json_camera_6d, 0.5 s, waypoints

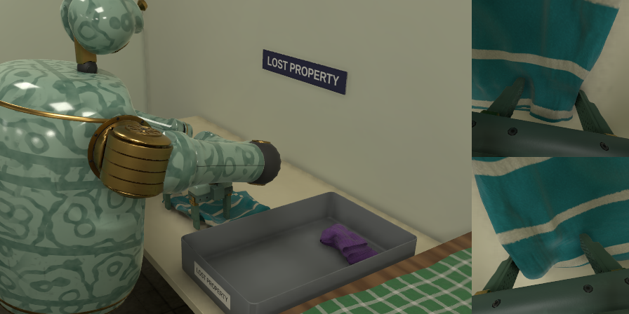R -65 168 1428, 2 92 39, 83 -23 51, 84. L -160 128 1535, 2 92 39, -83 23 -51, 73. Base. Camera 704, 1 -93 -37
{"right": {"position": [-0.065, 0.168, 1.428], "rotation": [-0.555, -0.313, 0.771, 0.832, -0.226, 0.507], "gripper": 0.084}, "left": {"position": [-0.160, 0.128, 1.535], "rotation": [0.556, 0.319, -0.768, -0.831, 0.230, -0.506], "gripper": 0.073}, "base": [0.000, 0.000, 0.000]}

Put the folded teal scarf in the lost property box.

{"right": {"position": [-0.065, 0.176, 1.432], "rotation": [-0.555, -0.314, 0.770, 0.831, -0.226, 0.508], "gripper": 0.084}, "left": {"position": [-0.159, 0.133, 1.537], "rotation": [0.557, 0.319, -0.767, -0.830, 0.243, -0.502], "gripper": 0.073}, "base": [0.000, 0.000, 0.000]}
